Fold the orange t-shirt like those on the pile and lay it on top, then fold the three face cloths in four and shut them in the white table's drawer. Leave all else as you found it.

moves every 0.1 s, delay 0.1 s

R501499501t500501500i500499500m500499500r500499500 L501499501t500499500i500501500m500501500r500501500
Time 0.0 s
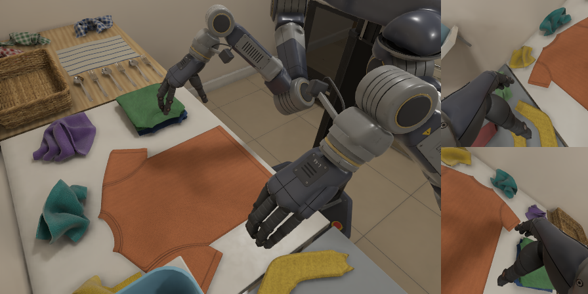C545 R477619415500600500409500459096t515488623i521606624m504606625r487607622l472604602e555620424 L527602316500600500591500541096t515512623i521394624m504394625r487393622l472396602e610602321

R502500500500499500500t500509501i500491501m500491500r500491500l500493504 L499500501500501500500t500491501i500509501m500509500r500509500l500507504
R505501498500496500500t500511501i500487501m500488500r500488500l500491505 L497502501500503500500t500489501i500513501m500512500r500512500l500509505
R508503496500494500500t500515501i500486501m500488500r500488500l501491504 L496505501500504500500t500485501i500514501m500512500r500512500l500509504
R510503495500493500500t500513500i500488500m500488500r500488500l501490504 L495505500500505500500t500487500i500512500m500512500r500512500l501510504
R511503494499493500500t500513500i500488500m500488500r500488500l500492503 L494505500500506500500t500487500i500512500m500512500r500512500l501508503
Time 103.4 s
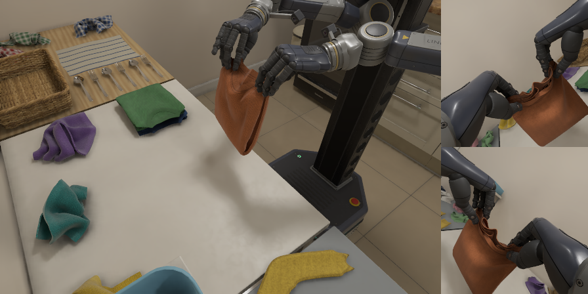C545 R510588412467576444462436434002t515534625i521551626m502553627r487547621l472588610e609580461 L526588389436576489575565513002t516463625i522446626m505446627r487452622l472451609e643566353

hold
hold
B501500498
B503501491
B507502481
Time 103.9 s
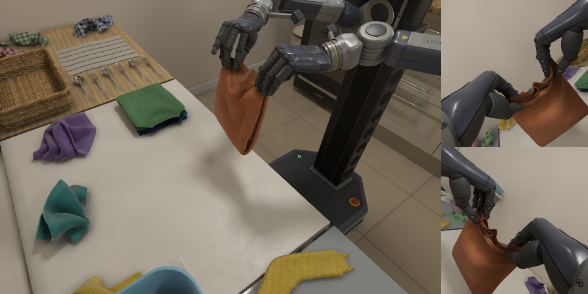C545 R510588413467576445461435434002t515534625i521551626m502553627r487547621l472588610e609580461 L525587390436576490575565513002t516463625i522446626m505446627r487452622l472451609e642566352

L499500501500500499500 B512503471
L499500500 B516503461
B519504452
B522504444
B525504437
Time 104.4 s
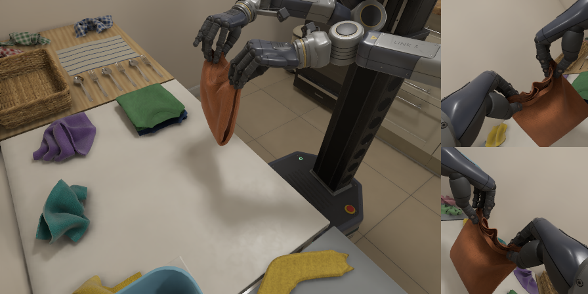C545 R497588423459576450452436440002t515534625i521551626m502553627r487547621l472588610e603580457 L509588398436577499577564502002t516463625i522446626m505446627r487452622l472451609e622565345

B527505431
B529505427
B530505424
B530505422
Li497529485 B530505422
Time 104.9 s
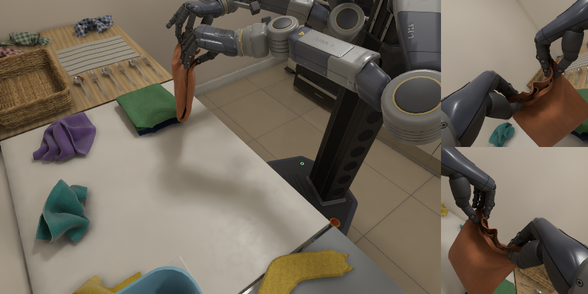C545 R476588448447576463438436456002t515534625i521551626m502553627r487547621l472588610e588580453 L481588421438577517574564481002t516463625i522446626m505446627r487452622l472451609e576565339

B530505423
B529505426
B527505431
B525505436
B523505443
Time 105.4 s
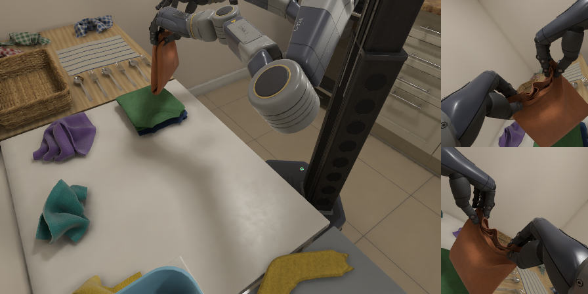C545 R462588480439576479428436475002t514534625i521551626m502553627r487547621l472588610e571580452 L459588452445577533566564461002t516463625i521445627m505446627r487453622l472451609e528565347

B520504451
B516503459
B512502469
L503498501500500501500 B508502479
B504501490
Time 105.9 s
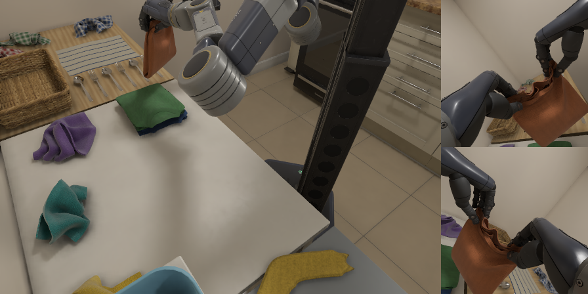C545 R459588499436576489425436487002t514534625i521551626m502553627r487548621l472588610e561580455 L451588472451577542559564451002t517463625i521445627m505446627r487453622l472451609e499565358

L502499500
hold
hold
hold
hold
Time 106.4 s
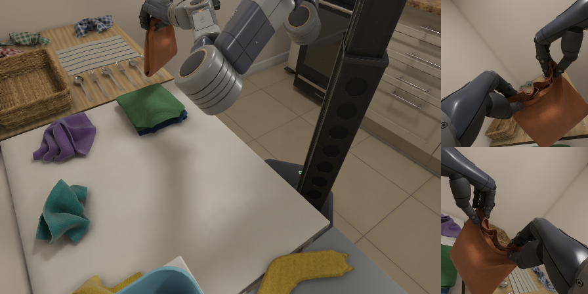C545 R459588500436576490425435488002t514534625i521551626m502553627r487548621l472588610e560580455 L452587473451576542558565450002t517463625i521445627m505446627r487453622l472451609e497565360

hold
hold
hold
hold
hold
hold
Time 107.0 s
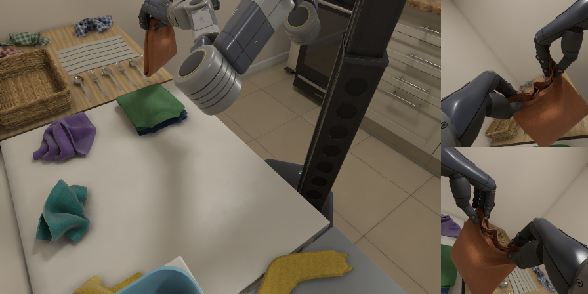C545 R459588500436576490425435488002t514534625i521551626m502553627r487548621l472588610e560580455 L451587473451576542558565450002t517463625i521445627m505446627r487453622l472451609e497565360

hold
hold
Re506510509
Re514522520
Re518527527
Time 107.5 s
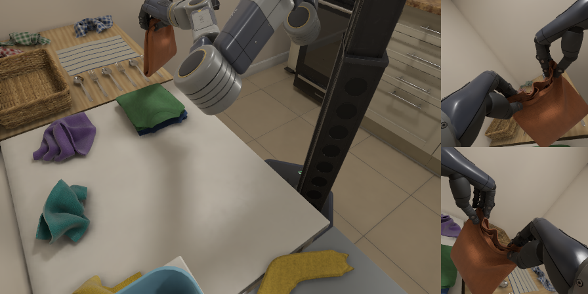C545 R459588500436576490425436488002t514534625i521551626m502553627r487548621l472588610e561582456 L451587473451576542558565450002t517463625i521445627m505446627r487453622l472451609e497565360

Re517526530
Re516523532
Re515521533
Re513519535
Re512517535
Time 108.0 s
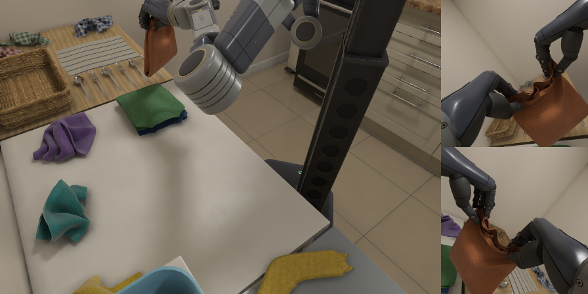C545 R459588500436576490425436488002t514534625i521551626m502553627r487548621l472588610e570595473 L451587473451576542558565450002t517463625i521445627m505446627r487453622l472451609e497565360

Re510514536
Re509512536
R502500500e507510535
Re506507533
Re504505529
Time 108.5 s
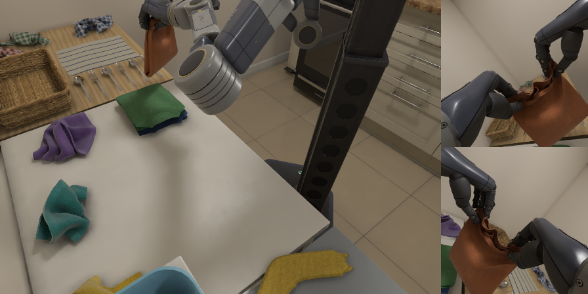C545 R459588500436576490425436488002t514534625i521551626m502553627r487548621l472588610e576603492 L451587473451576542558565450002t517463625i521445627m505446627r487453622l472451609e497566360

Re502503524
Re501502518
R500500499500501500500 L500500499500501500500
R499500498500502500500 L497500499500502500500
R498501497500504499500 L494501498499504500500
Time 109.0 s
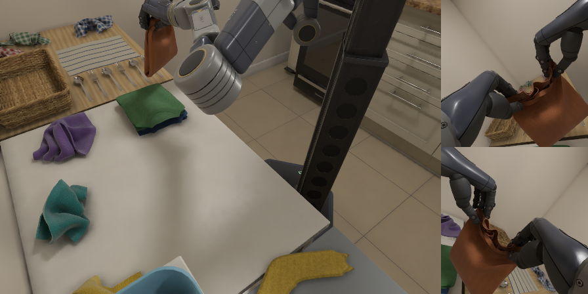C545 R459588499436576490425435488002t514534625i521551626m502553627r487548621l472588610e577604503 L451587473451576542558565450002t517463625i521445627m505446627r487453622l472451609e497565360

R497502495500505499500 L493501497499505500500
R496503493500506499500 L491502497499506500500
R496503492500507499500e493500523 L489502497499507500500
R495503491500508499500e488499532 L487502496499508499500
R493504490499509499500e480498535 L486503495499509499500
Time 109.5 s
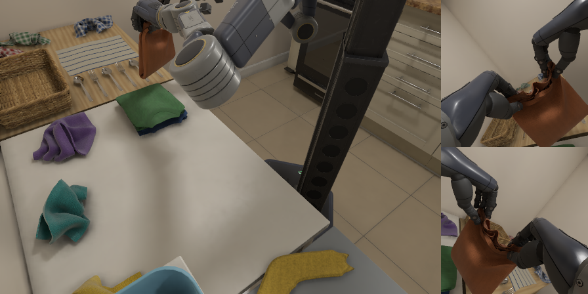C545 R456589497437578497422437496002t514534625i521551626m502553627r487548622l472588610e575605511 L446589472456577546552563443002t517463625i521445627m505446627r487453622l472451609e496559356

R492504490499510499500e474497530 L484504495499510499500
R491503489499511499500e469495523 L483503495499510500500
R491502489500511499500e466493517 L483503494499511500500
R491503488500511499500e463492512 L482504494499511499500
R491504488499511499500 L482504495499511499500
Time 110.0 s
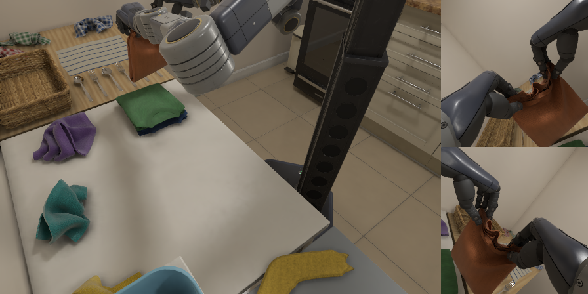C545 R451592491439579508422439510002t513534625i521551626m502553627r487548622l472588610e561602525 L437591469466579551542561433002t517462625i521445627m505446627r487453622l472451609e493551355

R491504488499511499500 L482503495499511500500
R491503488500511499500 L483503495499511500500
R491503488500511499500 L483503495499511499500
R492503489499510499500 L484503495499510499500
R493504490499509499500 L485503496499509500500
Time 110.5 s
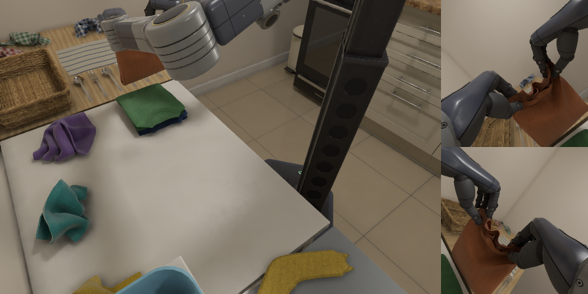C545 R445594485444580520425440527002t513534625i521551626m502553627r487548622l472588610e541597524 L427594466479580556528559424002t517462625i521445627m505447627r487453622l472451609e488547359

R494503492500509499500 L487503497499508500500
R494502493500508499500 L489503498499508500500
R495502493500506499500 L490502498499507500500
R496502494500505499500 L492501498499505500500
R498501496500504499500 L494500498499504500500
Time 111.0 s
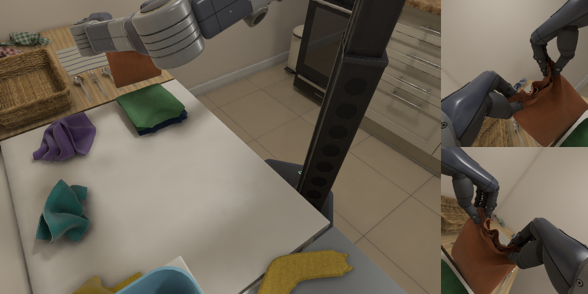C545 R441596480449581528429442539002t513534625i521550626m502553627r487548622l472588610e530592518 L419596464489581557516558420002t517462625i521445627m505447627r487453622l472451609e482547366

R499500498500503500500 L496500499499503500500
R500499499500502500500
hold
hold
L501499500
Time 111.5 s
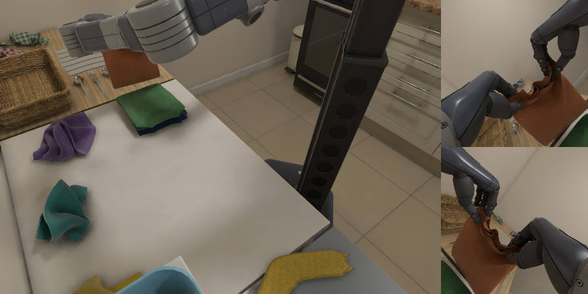C545 R440596478451582530430443543002t513534625i521550626m502553627r487548622l472588610e527590515 L417596463491582557512557419002t518462625i521445627m505447627r487453622l472451609e480546369

hold
hold
L502499501500501500500
R502499502
hold
L501499501
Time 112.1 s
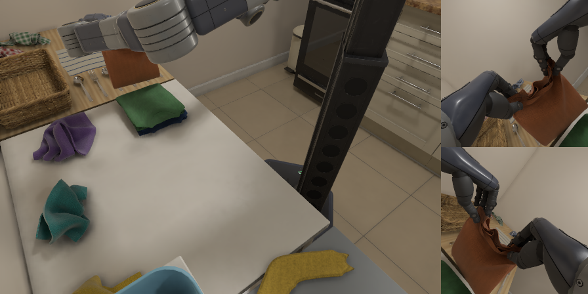C545 R440596479451582530430443543002t513534625i521550626m502553627r487548622l472588610e527591515 L417596463492582557512557419002t518462625i521445627m505447627r487453622l472451609e480546369

hold
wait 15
R501502502500498500500 L503499498500498500500
R501504502500496500500 L505500496500496500500
R501505503500495500500 L506501496500495500500
R500505503500495500500 L506502496500495500500
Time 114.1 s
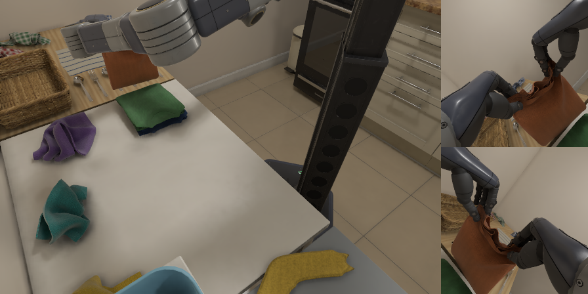C545 R439598479450582528428443540002t513534625i521550626m502553627r487548622l472588610e528591516 L418597462490582556515557419002t518462625i521445627m505447627r487453622l472451609e481546367

R500507503500494500500 L506503496500494500500
R501508503499494500500 L505504496500494501500
R502509502499496500500 L504506497500496501500
R502510500500497500500 L503508498499497500500
R502511499 L503510498
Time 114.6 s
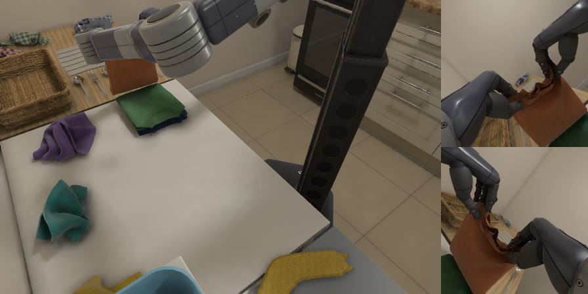C545 R439602480448582523425443533002t513534625i521550626m502553627r487548622l472588610e534594520 L419600460484582555522558421002t517462625i521445627m505447627r487453622l472451609e485549362

R503512499 L503511498500500500500
R505511496500501501500 L504511496
R507509493e499500498 L505510493501501501500
R510509488501501502500e497499496 L509509489
R512508485501502502500 L511508486502501501500
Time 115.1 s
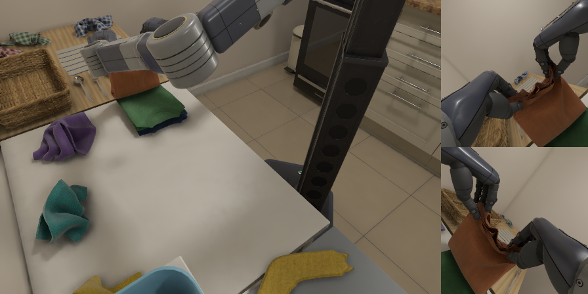C545 R441608477447581523426442533002t513534625i521551626m502553627r487548622l472588610e535595519 L421606457484581556522558422002t517462625i521445627m505447627r487453622l472451609e488553362

R514508482 L512509484
R514509482501501502500 L512511483502502500500
R514511483501501502500 L513512484502502500500
R514513483501501502500 L512514484502501501500
R513514483501502502500 L512515484502501501500
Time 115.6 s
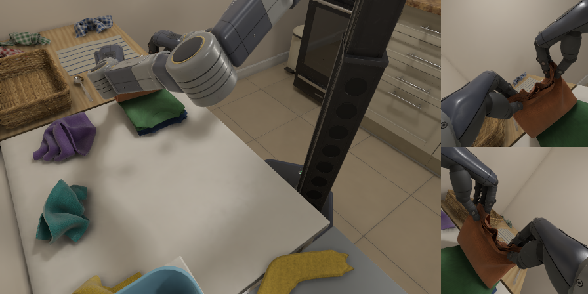C545 R448614467444579526429439533002t513534625i521551626m502553627r487548622l472588610e535596514 L427612448484579559520561424002t517462625i521445627m505447627r487453622l472451609e495559357

R513515483501502502500 L512517483502502500500
R513516483501501503500 L512517484502502500500
R512516484501501503500m503484491 L511517486503501501500
R512517486501501503500 L511518487503501501500
R511517486501501503500 L510519487503502501500
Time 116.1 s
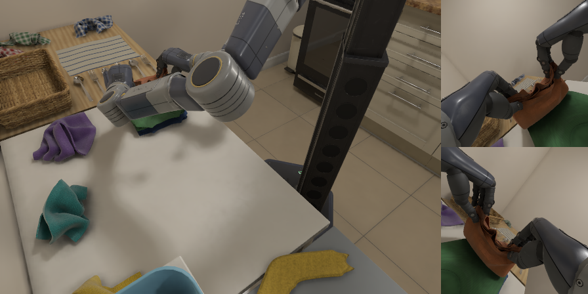C545 R454623457441575529433434534002t513535625i521551626m503553627r487548622l472588610e534595506 L433622439485575564518566427002t518462625i521445627m505447627r487453622l472451609e503566356

R510517487501502503500 L509519488503502501500
R509516488501502502500 L508518489503501501500
R509516490502501502500 L507516491503501500500
R508515491502500503500 L507515492502501500500
R507513492501501502500 L507514493502501501500
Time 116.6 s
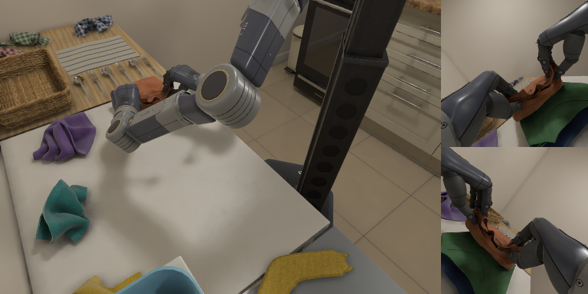C545 R458632450438571533437430533002t513535625i521551626m503553627r487548622l472588610e533594497 L437632433485571569515570431002t518462625i521445627m505447627r487453622l472451609e506573359

R507512493501501502500 L506513494502501501500
R506512493501500502500 L505512495502501500500
R505511495501500502500 L504511496502501500500
R505510496501501502500 L503510497502501501500
R504508497 L503508497
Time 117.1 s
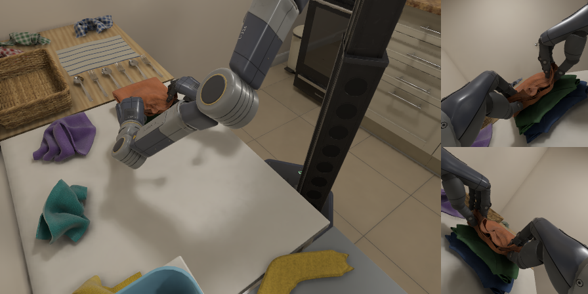C545 R461639447435567536441426532002t513535625i521551626m503553627r487548622l472588610e534592488 L439639430486568572513573433002t518462625i521445627m505447627r487453622l472451609e506578363

R503504498 L503505499501500500500
L502502500
hold
R500501501500500500500
hold
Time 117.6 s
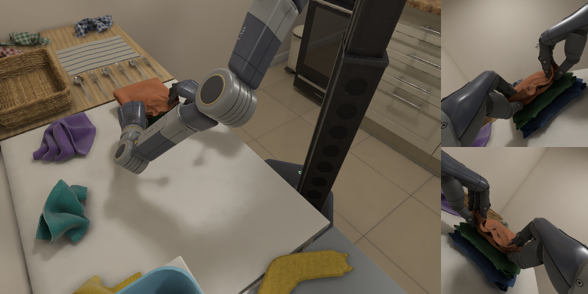C545 R462641446435567536442426533002t513535625i521551626m503553627r487548622l472588610e535591484 L440641429486567573513575435002t518462625i521445627m505447627r487453622l472451609e505579366

hold
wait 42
R503501499 L502500499
R504501497 L503500497
R504501496 L504500496
R504501497 L504501496
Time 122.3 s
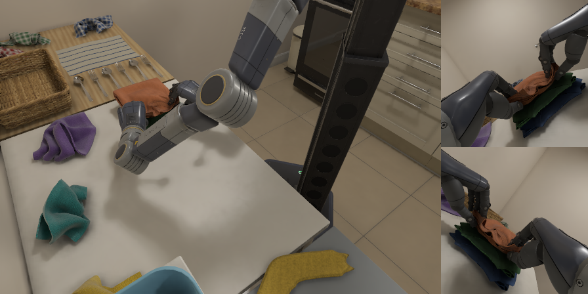C545 R462641445435567536442425532002t513535625i521551626m503553627r487548622l472588610e535590483 L440641429486567573513575435002t518462625i521445627m505446627r487453622l472451609e505579365

R503501498
L502500499
hold
hold
hold
hold
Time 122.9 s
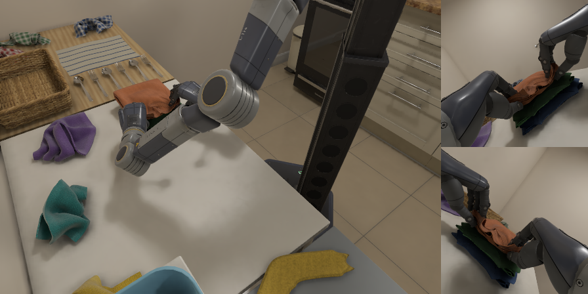C545 R463641444435566536442425532002t513535625i521551626m503554627r487548622l472588610e535590481 L441641427486567573513575435002t518462625i521445627m505446627r487453622l472451609e506579365

hold
R501499500t508544476i497473486m502484492l500499500 L501499501t504455474i497529486m500517491
R501498500t505530487i499487494m501494495r500505500l499498501 L501498500499500500500t501470485i499517492m500507494r500493501l499494501
R502498500t503505497i500508500m501509499r499514501l501488500 L502497500t498497497i500496499m499492499r499482502l499483501
R502497500499500499500t502491500i499513499m502514499r499518501l501486500 L502497500499500500500t497513499i499485499m499487499r500482500l500482500
Rt501487500i499518499m502515499r500517500l501490499 L501496500t497516499i498483499m499486498r501488499l501483499
R501497500t500485501i498516498m501511499r500510500 L501496500t497517500i498487498m499488499r501492498l501492499
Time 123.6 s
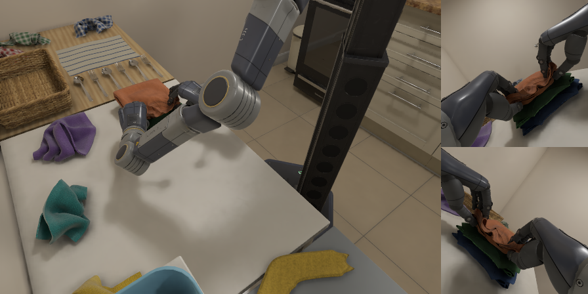C545 R463640444435567536441426533008t515536623i522558626m503561626r487559622l472577610e535590482 L441640427486567573513574434009t517463624i522440626m504439626r487438623l471437610e507579363

R502497500t500492501i499508500m501504500r501506499l500498499 L502497500499500500500t499507500i500496499m500495499l501495499
R502497500t500494500i500501500 L502497500i500502500m500500501
R502498499500500499500t500496500 L503497499t500502501
R503498498t500497500 L503498498499500500500t500500501m500501500
R505498495499500499500 L504498496498501500500t500498501
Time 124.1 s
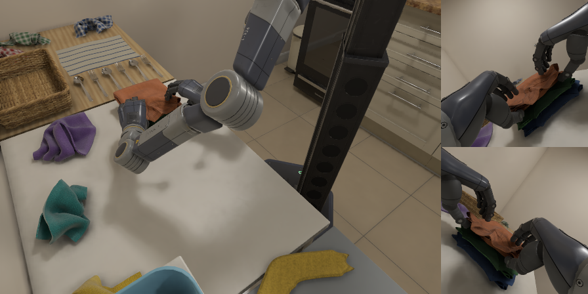C545 R463639443436568536441427533031t515523624i521570625m504570626r488570621l472572609e535590483 L442639426486568572513573433033t515478624i521430625m504430626r488431621l473428609e508578362

R507498493499500498500 L506498493498501500500
R508498490499501498500 L508498490
R509498488499501499500t500500501 L509498489498501499500
R510498487499501499500t500502500 L510498488
R510498487499501498500 L510498488498501500500
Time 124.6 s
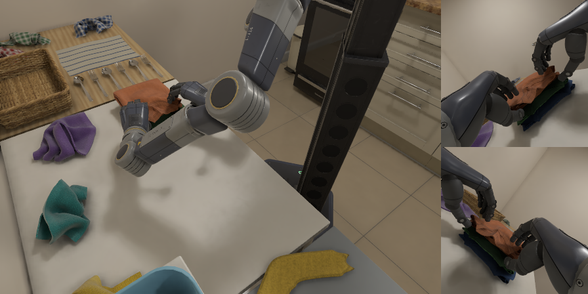C545 R467639438438570535439429535033t515522624i521570625m504570626r488570621l472572609e536589479 L444638422487571570513571431030t515476625i521431626m504430625r488431621l473428609e510576358

R509496487498501497500 L509496489496501500500
R509495489497500495500t500501500 L509494490494501499500
R509491489496500494500 L509491491493501499500
R508488490496501494500 L508488490493500499500
R508485489496501494500 L508485490493501499500
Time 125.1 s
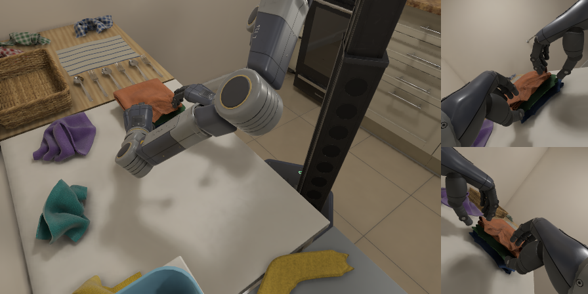C545 R471637431444576533434435539031t515524624i521570625m504570626r488570621l472572609e537587475 L449636415489576564512564425030t515476625i521431626m504430625r488431621l473428609e515571351

R508483489497501494500 L508483491493501499500
R508482490497501494500 L508482491494501499500
R508482491497501495500 L508482491494501499500
R507482491497500495500 L507482492494500499500
R506484492497500496500 L507483493495500499500
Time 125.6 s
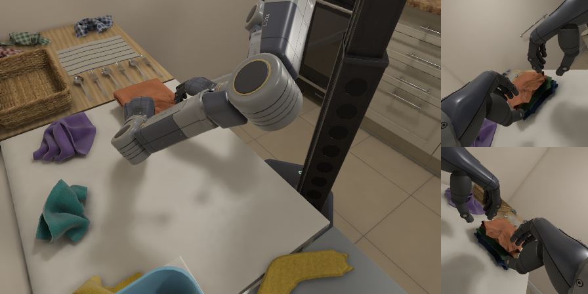C545 R475629425453583529429445543030t515524624i521570625m504570626r488570621l472572609e535586474 L453629410491583554512555417030t515476625i521431626m504430625r488431621l473428609e520560343

R505491496 L505490496
R503497499500500499500
R501499500 L501499501
hold
hold
